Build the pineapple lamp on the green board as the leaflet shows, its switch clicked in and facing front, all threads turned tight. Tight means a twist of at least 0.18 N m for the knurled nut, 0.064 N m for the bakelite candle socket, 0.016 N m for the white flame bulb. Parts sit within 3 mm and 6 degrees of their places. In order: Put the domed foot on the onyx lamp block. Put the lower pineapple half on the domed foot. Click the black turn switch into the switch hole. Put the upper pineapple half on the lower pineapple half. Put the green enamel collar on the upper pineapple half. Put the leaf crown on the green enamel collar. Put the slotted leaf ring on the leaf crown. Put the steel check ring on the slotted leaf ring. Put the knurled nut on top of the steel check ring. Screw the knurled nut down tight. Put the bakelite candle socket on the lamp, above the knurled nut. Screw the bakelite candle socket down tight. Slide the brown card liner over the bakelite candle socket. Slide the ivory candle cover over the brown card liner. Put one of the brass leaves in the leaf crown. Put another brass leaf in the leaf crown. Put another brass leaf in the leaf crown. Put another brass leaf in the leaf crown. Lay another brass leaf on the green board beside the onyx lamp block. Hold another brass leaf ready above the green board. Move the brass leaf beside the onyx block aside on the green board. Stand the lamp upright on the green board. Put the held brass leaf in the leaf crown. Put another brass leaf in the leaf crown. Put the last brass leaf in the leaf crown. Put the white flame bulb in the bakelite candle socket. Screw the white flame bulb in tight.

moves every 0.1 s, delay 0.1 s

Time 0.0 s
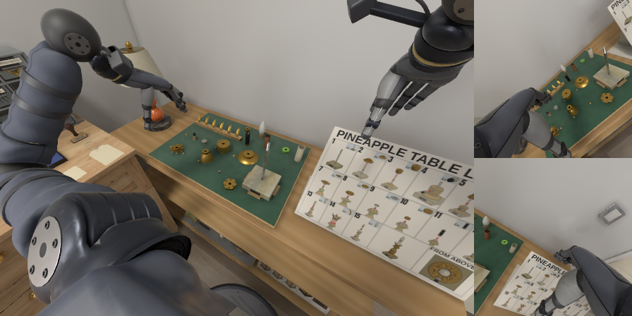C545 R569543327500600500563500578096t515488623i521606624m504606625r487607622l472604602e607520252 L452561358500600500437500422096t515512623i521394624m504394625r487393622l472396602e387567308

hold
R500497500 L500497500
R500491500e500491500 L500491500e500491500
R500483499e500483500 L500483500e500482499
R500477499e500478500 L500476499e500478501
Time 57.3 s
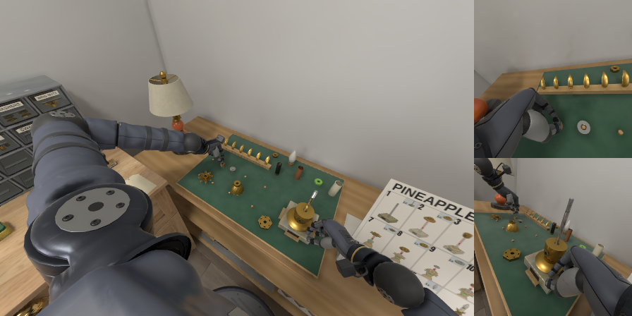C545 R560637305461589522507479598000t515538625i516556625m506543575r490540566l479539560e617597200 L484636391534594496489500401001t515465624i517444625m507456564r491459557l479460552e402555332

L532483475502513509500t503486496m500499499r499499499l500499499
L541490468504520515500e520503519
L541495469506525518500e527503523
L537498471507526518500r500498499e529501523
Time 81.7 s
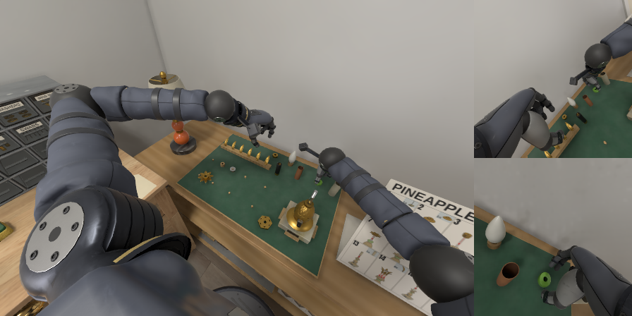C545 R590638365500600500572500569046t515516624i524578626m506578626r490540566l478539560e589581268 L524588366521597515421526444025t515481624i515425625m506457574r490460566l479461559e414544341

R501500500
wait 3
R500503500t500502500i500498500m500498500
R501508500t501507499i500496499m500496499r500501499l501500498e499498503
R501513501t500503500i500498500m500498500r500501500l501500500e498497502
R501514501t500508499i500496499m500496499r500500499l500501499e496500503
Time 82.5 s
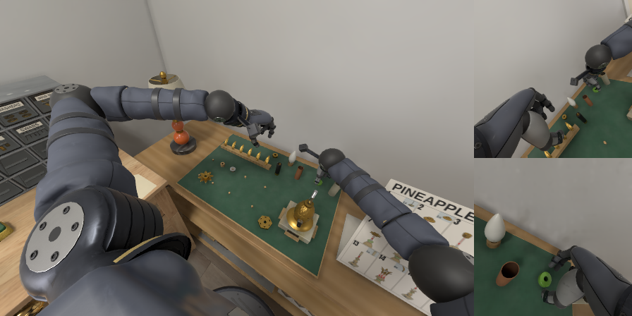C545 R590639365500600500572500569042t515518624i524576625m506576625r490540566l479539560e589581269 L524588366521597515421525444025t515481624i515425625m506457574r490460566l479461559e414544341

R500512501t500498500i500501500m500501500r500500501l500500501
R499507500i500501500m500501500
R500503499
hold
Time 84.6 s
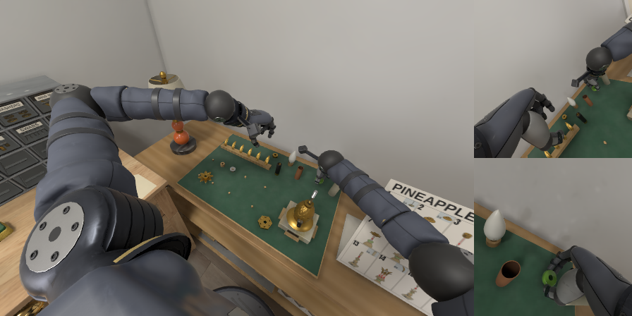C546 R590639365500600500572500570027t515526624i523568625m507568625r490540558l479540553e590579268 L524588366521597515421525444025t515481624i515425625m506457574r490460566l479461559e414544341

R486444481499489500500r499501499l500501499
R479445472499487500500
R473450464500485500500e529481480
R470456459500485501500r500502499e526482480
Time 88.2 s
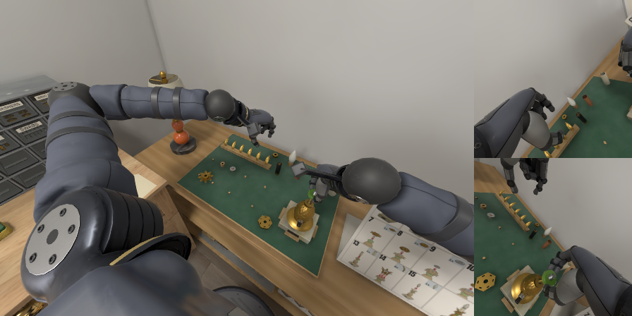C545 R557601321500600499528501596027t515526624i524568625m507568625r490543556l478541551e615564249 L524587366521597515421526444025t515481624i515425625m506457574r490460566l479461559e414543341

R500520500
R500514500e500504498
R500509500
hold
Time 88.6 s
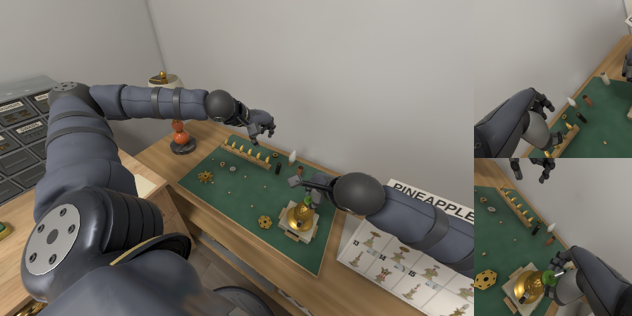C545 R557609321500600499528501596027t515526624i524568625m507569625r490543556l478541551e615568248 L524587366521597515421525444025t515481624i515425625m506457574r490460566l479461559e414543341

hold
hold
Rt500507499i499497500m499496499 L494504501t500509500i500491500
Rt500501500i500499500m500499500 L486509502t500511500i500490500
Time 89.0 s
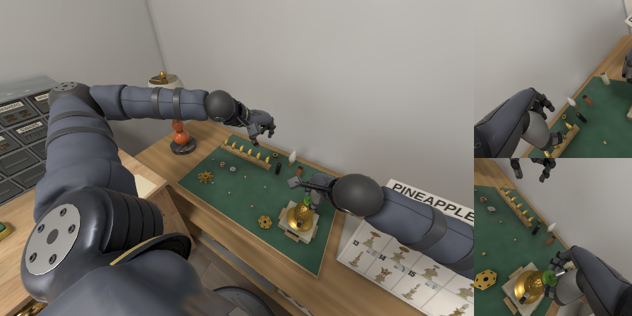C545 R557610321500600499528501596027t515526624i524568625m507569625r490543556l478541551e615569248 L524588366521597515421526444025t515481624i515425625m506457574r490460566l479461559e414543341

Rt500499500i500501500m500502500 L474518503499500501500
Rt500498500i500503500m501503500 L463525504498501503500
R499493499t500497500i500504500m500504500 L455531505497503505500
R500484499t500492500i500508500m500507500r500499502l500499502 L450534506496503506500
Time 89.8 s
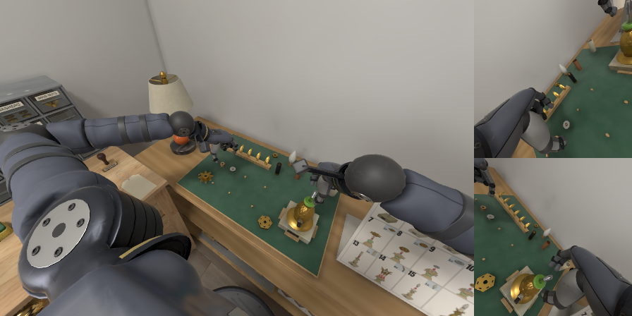C545 R557595321500600500527500596046t515516624i524577626m507577625r490541560l478540555e616563250 L488612370509599506416511447041t515492624i515415625m506457574r490460566l479461559e393555321

R531463487514490497500l501499504 L454537505497503507500
R544465480522484496500i499500500l500500502e534500427 L460537504498503506500
R551470476525481497500r500500502e532506405 L471535502498502504500
R551475477525482499500e519508402 L483530501
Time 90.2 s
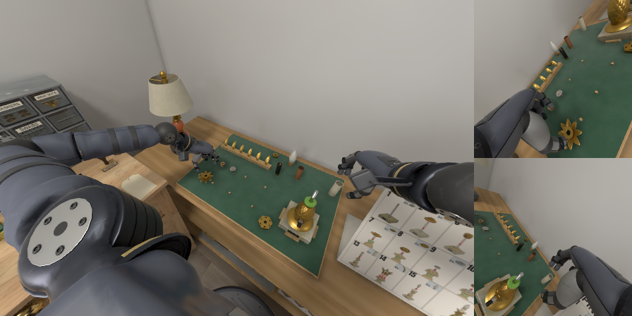C546 R572579315502597525510475596046t515516624i524578626m507577625r490541564l478539559e626558231 L468628372501600500413501450041t515492624i515415625m506457574r490460566l479461559e388558312

R543479482520486500500 L492522501e503494506
R534484486513490501500r500499501 L497515501e504492508
R523489492507495501500 L499508501
R514494495503498501500 L500503501
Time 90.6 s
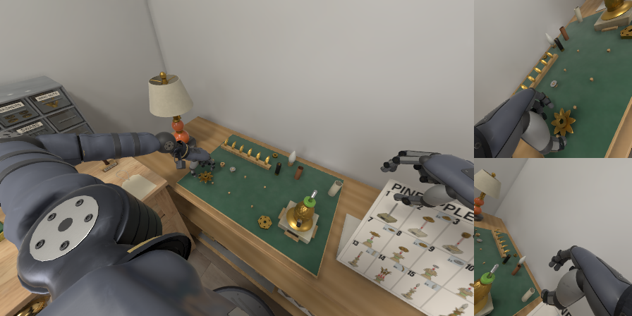C545 R589571309496587548492451587046t515516624i523578625m507577625r490541566l478539559e630560197 L465638372500600500413500451041t515492624i515415625m506457574r490460566l479461559e389557314

R507497498
hold
hold
hold
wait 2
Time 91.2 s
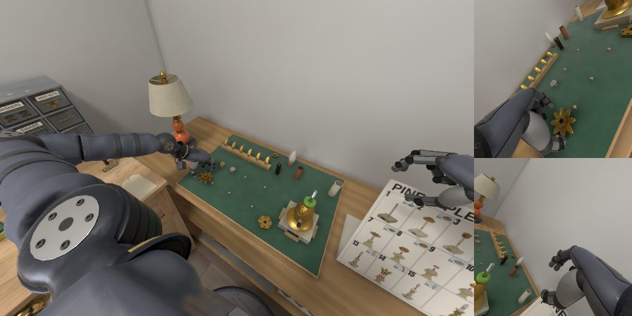C545 R591569308494587550492450586046t515516624i523578625m507577625r490540566l478539559e630559192 L465638372500600500413500451041t515492624i515415625m506457574r490460566l479461559e389556315

R499501500
hold
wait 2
L501504500t500497500i500502500
L501508499
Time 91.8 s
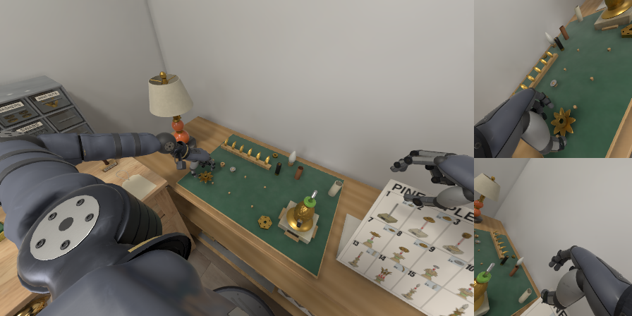C545 R591570308494587550492450586046t515516624i523578626m507577625r490540566l478539559e630559193 L465638372500600500413500451041t515492624i515415625m506457574r490460566l479461559e389556315

L501513499e505494510
L501515499500499500500e506495510
L501512499e505498508
L501507500
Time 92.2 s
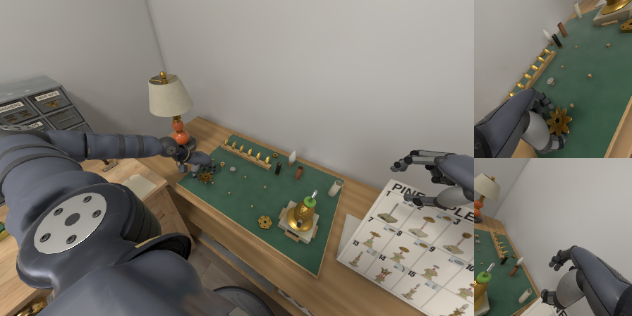C545 R591570308494587550492450586046t515516624i523578625m507577625r490540566l478539559e630559193 L466643372500600500413500450037t515489624i515417625m506457574r490460566l479461559e391554318

L500503500
hold
L500500500
hold
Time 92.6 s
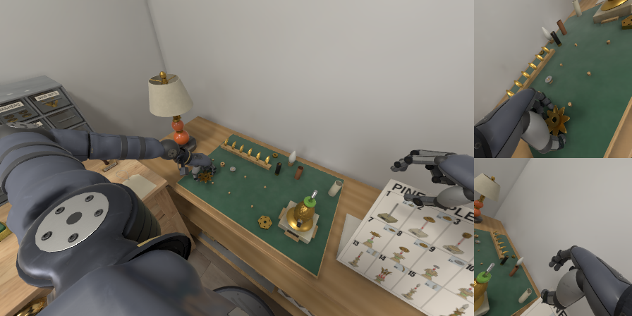C545 R591570308494587550492450586046t515516624i523578625m507577625r490540566l478539559e630559193 L466645372500600500414500450037t515489624i515417625m506457574r490460566l479461559e392554319

Lt500496500i500505500
Lt500489500i500513500
Lt500489500
Lt501500500i500501500
Lt501498500i501502500m500500498r500500498l500500498
Lm501500497r500500497
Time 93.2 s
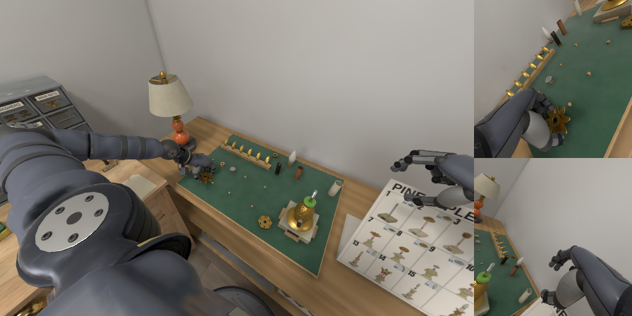C545 R591570308494587550492450586046t515516624i523578626m507577625r490540566l478539559e630559193 L466645372500600500414500450029t515485624i515423626m506457574r490460566l479461559e392554319

Lt500494499i500506499m501500497r500500497l500500497
Lm500500497r500500497
Li500506499m500500497r500500497l500500498
Ll500499498
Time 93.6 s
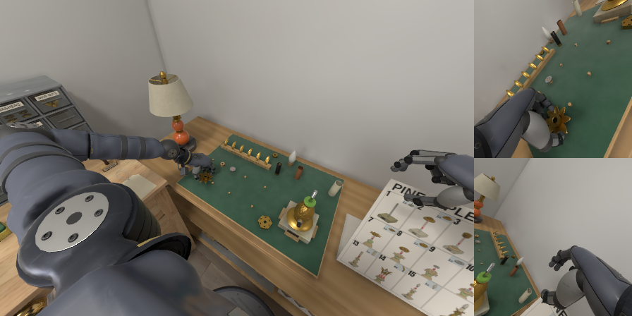C545 R591570308494587550492450586046t515516624i523578625m507577625r490540566l478539559e630559193 L466645372500600500414500450028t515484624i515424625m506457569r490460562l479460556e392554319

L500499500m500499498r500499498
L500493500
L502485499
L512475492t500496500i500504500
L525467486t500497500i500503500
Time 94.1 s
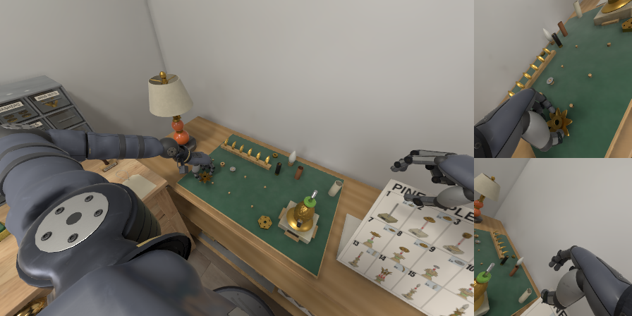C545 R591570308494587550492450586046t515516624i523578626m507577625r490540566l478539559e630559192 L466642372500600500414500450022t515480623i515429625m506456567r490459560l478459554e391554318

L535467480t500500501i500500501m500501507r500501506l501502505
L526480485t500500501i500501500
Lt500501501i500499501
L500500500t500498500i500502500l500500501
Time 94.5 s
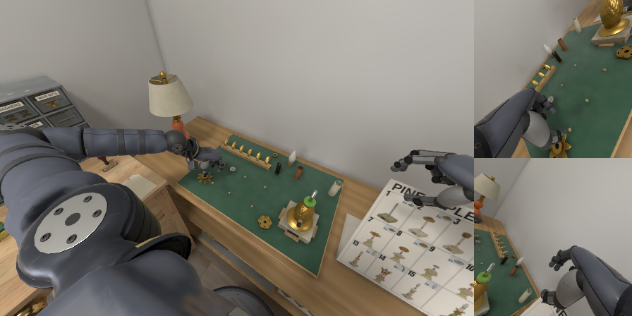C545 R591570308494587550492450586046t515516624i523578625m507577625r490540566l478539559e630559193 L478629366500600500414500450020t515478624i515430625m506457572r490460564l479461558e391554318

L499500500t500501500i500497500
L496499502t500509500i500489500
L491499504t500514500i500485500
L480501509
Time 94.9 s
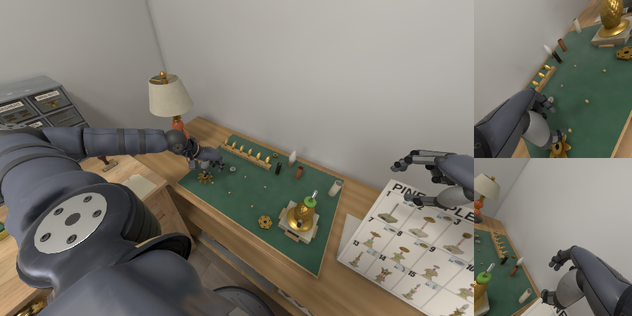C545 R591570308494587550492450586046t515516624i523578625m507577625r490540566l478539559e630559193 L477629366500600500414500450023t515480624i515426626m506457574r490460566l479461559e391554317

L470504514500501500500
L473510513
L483518509
L492519505
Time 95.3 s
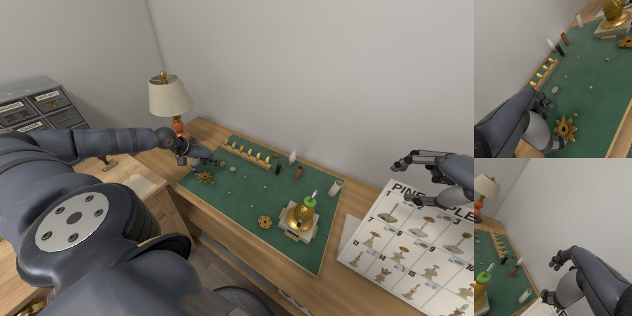C545 R591569308494587550491450586046t515516624i523578625m507577625r490540566l478539559e630559193 L467631370500600500413500450040t515491624i515415625m506457574r490460566l479461559e389554313

L497515501
L500508500
hold
hold
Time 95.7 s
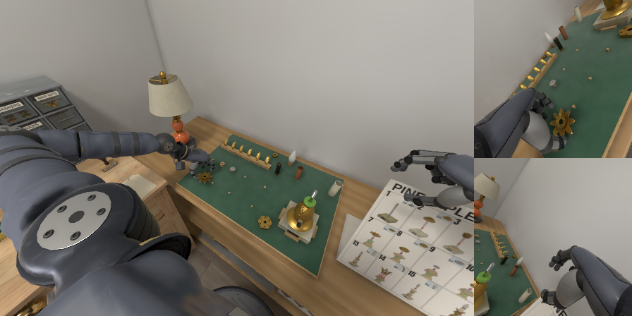C545 R591570308494587550492450586046t515516624i523578626m507577625r490540566l478539559e630559192 L465638372500600500413500451040t515492624i515415625m506457574r490460566l479461559e389553315

hold
hold
L500503500t500497500i500502500
L500508500t500493500i500506500m500500498r500500499l500499499
L500513500t500496500i500502500m500499500r499500500l500499500
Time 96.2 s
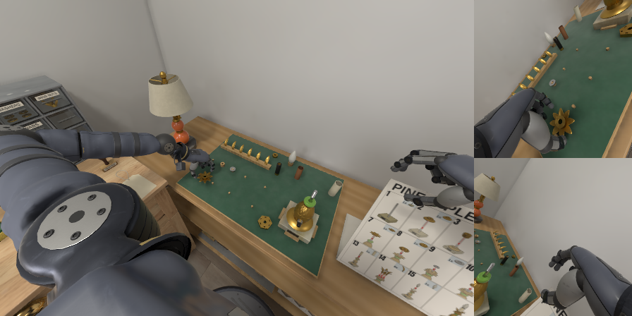C545 R591570308494587550492450586046t515516624i523578625m507577625r490540566l478539559e630559193 L465639372500600500413500450038t515490624i515416625m506457574r490460566l479461559e390553316

L500515500t500501500i500499500m500500501r500500501
L500512499r500500501l500500501
L501507500
L500503500
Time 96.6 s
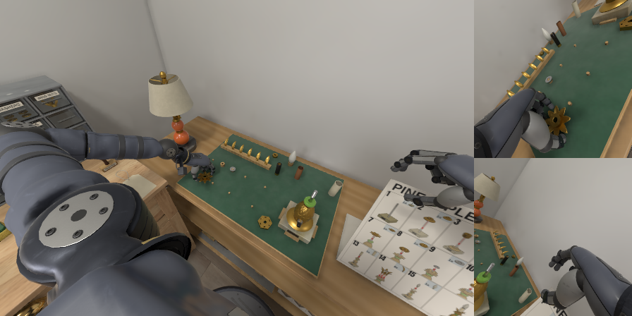C545 R591570308494587550492450586046t515516624i523578625m507577625r490540566l478539559e630559192 L465644371500600500413500451037t515489624i515417625m506457574r490460566l478461560e391553318

hold
hold
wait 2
Lt500495500i500504500
Lt500488500i500512500
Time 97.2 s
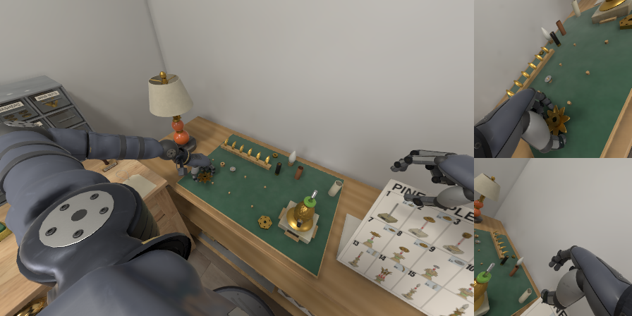C545 R591570308494587550492450586046t515516624i523578625m507577625r490540566l478539559e630559193 L465645372500600500413500450037t515490624i515417625m506457575r490460566l478461560e392553319

Lt500488500
Lt500498500i500502500m500500499
Lt500498499i500503499m500500497r500500497l501500498
hold
Lt501493499i501507499m500500497r500500497l501500497
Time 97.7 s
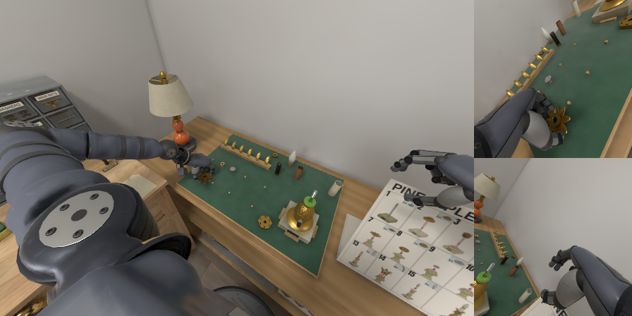C545 R591570308494587550492450586046t515516624i523578626m507577625r490540566l478539559e630559193 L465645372500600500413500451029t515484625i515423626m506457573r490460565l479461559e392553319

Lm500500497r500500497
Li500506500m500500497l500500498
Lm500500497r500499498l500500498
Lr500499498l500499498
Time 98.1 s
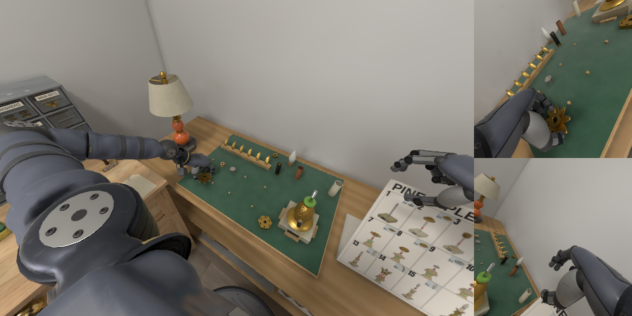C545 R591570308494587550492450586046t515516624i523578625m507577625r490540566l478539559e630559193 L465645372500600500413500450028t515483624i515423626m506457569r490460561l479461556e392553319

hold
hold
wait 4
L499496500
L500490499
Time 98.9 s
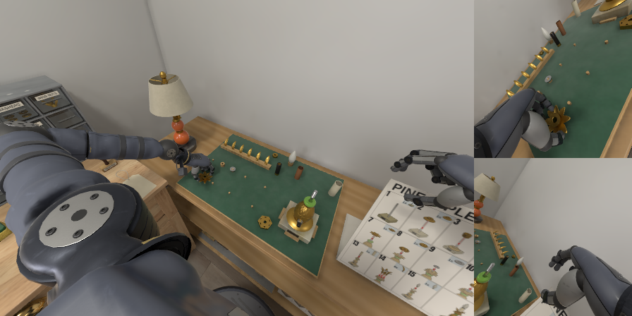C545 R591570308494587550492450586046t515516624i523578625m507577625r490540566l478539559e630559193 L465644372500600500413500451028t515483624i515423626m506457567r490459560l479460554e392553319

L504482497t499496500m500499499r500499499
L510474494t500496500i501504499e495503490
L524468487t500496500i501504499e496503494
L530471484t500501500i500499500m500501503r500501503l500501502
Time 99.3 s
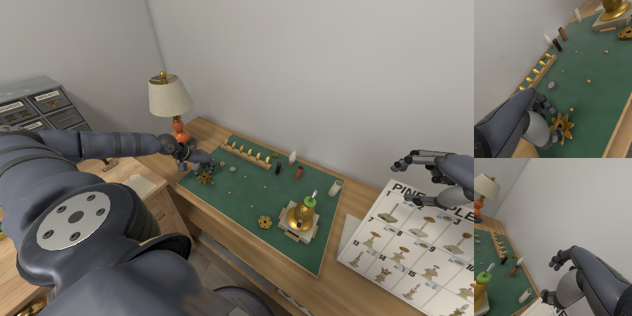C545 R591569308494587550492450586046t515516624i523578625m507577625r490540566l478539559e630559193 L468635370500600500413500450018t515476624i516431625m506456567r490458559l479460554e390553316

L518486490t499500500i500499500m500501507r500501507l500501505
Lt499501501i499497501m500500507l500501505
Lt500498500i500501500
L499500500t501496499i500504499m500500499r500500499l500500499
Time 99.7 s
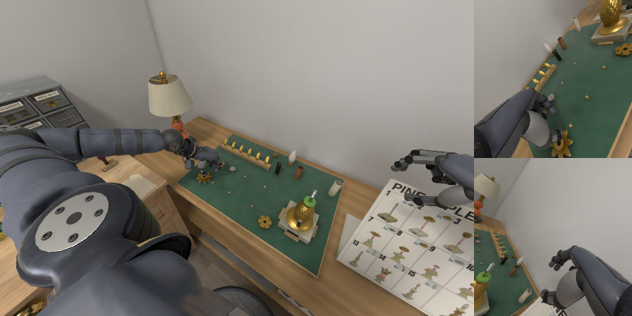C545 R591569308494587550492450586046t515516624i523578625m507577625r490540566l478539559e630559193 L475630366500600500413500450018t515476624i515429625m506457573r490459566l479461559e390554316

L496499501t500499500i500502500m500500499
L492498504500499500500t500508501i499493501r500500499l501500500
L483500508500497500500t500516501i500484501m500500502r500500501
L475504512500495500500t500516500i500485500l500500502
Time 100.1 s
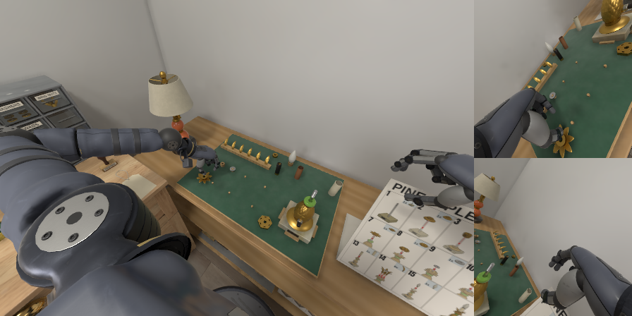C545 R591569308494587550492450586046t515516624i523578625m507577625r490540566l478539559e630559193 L472629367500600500414500449022t515479625i515427626m506456573r490459564l479461558e389554315

L478511510500495500500l500500501
L487518506500496500500
L494518503
L499513501
